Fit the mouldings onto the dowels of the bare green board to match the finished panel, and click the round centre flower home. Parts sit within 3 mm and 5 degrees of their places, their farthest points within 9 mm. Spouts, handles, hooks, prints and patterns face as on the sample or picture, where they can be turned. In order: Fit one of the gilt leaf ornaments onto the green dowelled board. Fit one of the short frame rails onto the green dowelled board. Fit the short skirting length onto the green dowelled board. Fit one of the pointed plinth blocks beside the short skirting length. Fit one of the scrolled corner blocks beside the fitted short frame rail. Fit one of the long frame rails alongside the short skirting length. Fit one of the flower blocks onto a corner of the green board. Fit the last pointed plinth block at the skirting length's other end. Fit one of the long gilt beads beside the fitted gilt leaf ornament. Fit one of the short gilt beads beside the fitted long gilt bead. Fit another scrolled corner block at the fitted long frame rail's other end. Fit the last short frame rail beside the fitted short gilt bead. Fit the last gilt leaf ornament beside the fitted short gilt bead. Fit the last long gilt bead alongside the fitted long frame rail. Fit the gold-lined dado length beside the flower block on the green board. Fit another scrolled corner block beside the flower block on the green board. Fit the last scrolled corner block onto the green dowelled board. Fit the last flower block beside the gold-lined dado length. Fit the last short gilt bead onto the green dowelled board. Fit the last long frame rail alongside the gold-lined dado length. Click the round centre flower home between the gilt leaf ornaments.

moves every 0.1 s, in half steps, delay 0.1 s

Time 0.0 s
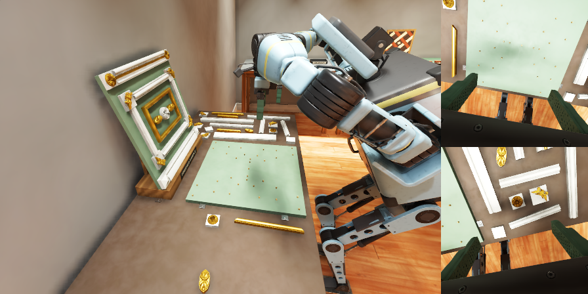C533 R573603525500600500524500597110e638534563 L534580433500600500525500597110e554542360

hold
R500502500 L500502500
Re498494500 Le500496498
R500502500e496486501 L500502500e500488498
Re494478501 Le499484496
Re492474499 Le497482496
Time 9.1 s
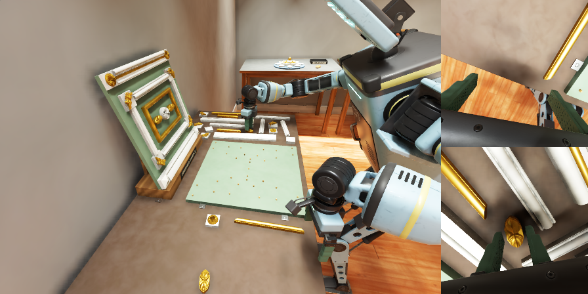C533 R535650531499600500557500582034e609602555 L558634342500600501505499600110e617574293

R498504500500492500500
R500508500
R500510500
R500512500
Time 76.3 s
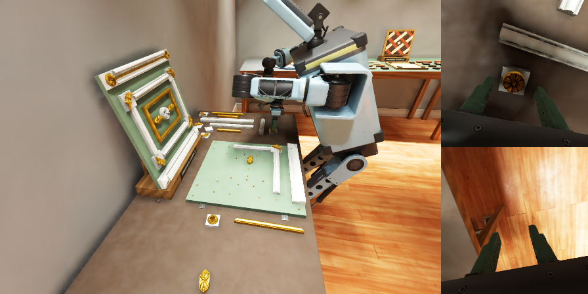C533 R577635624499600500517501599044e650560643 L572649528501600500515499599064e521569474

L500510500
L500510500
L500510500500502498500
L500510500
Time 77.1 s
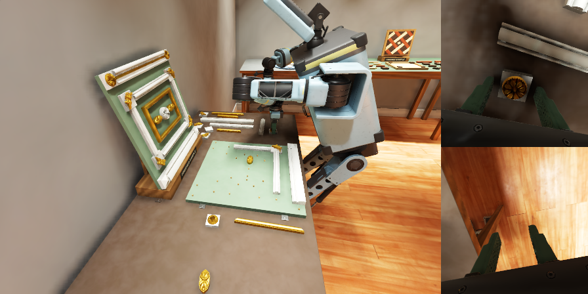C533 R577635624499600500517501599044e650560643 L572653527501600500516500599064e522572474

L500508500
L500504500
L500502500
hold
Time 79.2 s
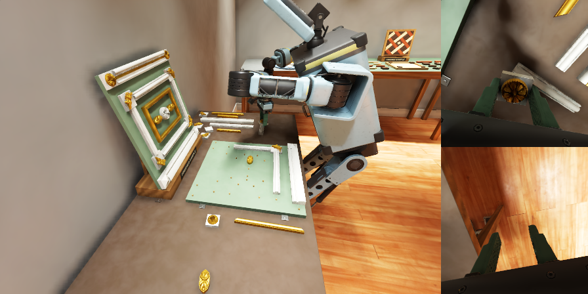C533 R577635624499600499517501599044e650560643 L553637521501600500482500598045e517562458

L392496462500444500500e492498422
L392498462500444500500e497498432
L392498464500444500500
L392502464500444500500
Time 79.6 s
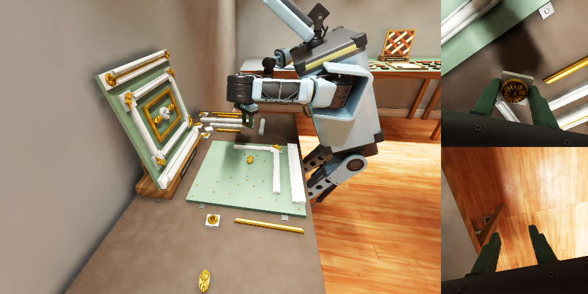C533 R577634624499600500517501599044e650561643 L529636513501600501443500582045e515561441

L394506462498446502500
L392506462498446502500
L394508464500446500500
L407514468500452500500
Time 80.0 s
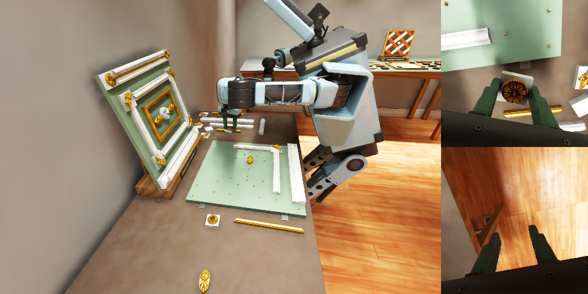C533 R577635624499600500517501599044e650560643 L505637505501600501414501551045e515562431

L420518472500458502500e499508496
L441524480500468502500
L460526487500480502500
L479528493498490500500
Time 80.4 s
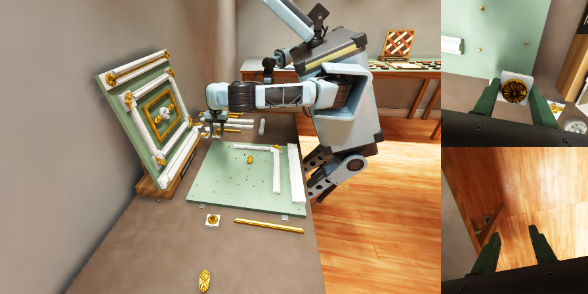C533 R577635624499600500517501599044e650561643 L490641500501600501404501527045e515565429

L494526499
L500518502
hold
hold
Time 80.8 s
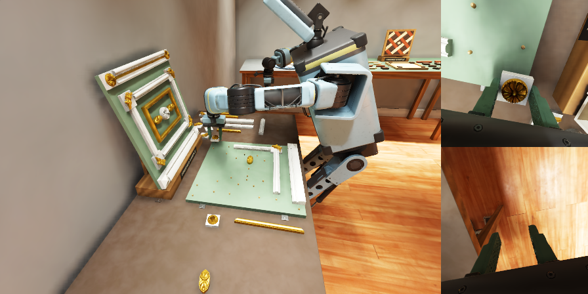C533 R577635624499600500517501599044e650561643 L488646499501600500403501522045e515568431

hold
L502502500502500502500
L502506498
L502510498502500500500
L500510500
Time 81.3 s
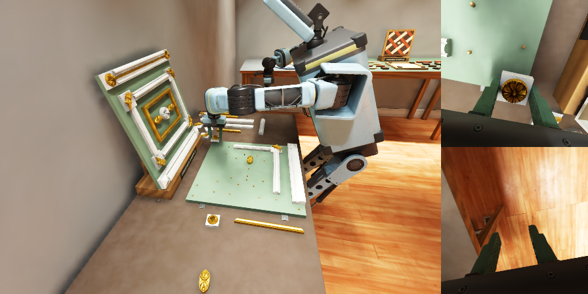C533 R577635624499600500517501599044e650561643 L488646499500600501403500523045e515568430

L500510500
L500512500
L500512500
L500510500
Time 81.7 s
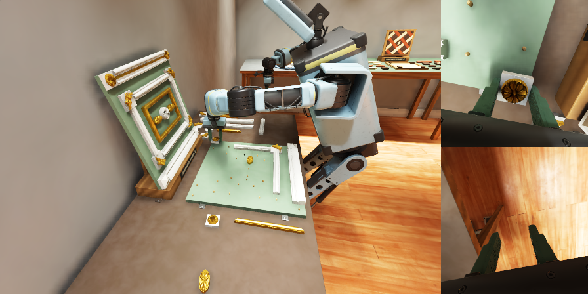C533 R577635624499600500517501599044e650561643 L488649499500600502403500523045e515570430

L500508500
L500508500
L500510500
L500516500
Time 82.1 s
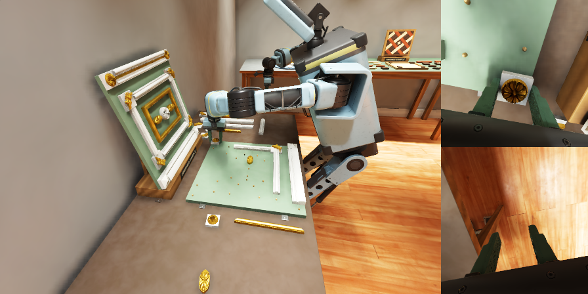C533 R577635624499600500517501599044e650561643 L488650499500600502403500522045e515570430

L500518500
L500518500
hold
hold
